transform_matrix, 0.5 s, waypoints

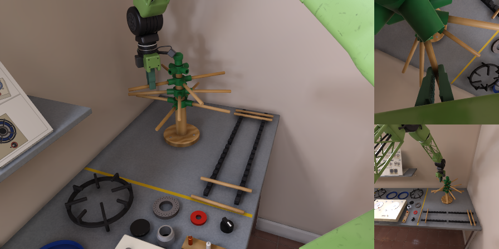R 925 187 241, 0 0 -100, -100 5 0, 10. Base. Camera 24 465 688, 76 -35 -54, -43 -90 -3
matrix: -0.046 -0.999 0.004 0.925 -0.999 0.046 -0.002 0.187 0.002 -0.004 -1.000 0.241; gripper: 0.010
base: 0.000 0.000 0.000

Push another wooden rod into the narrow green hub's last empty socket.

gripper: 0.026
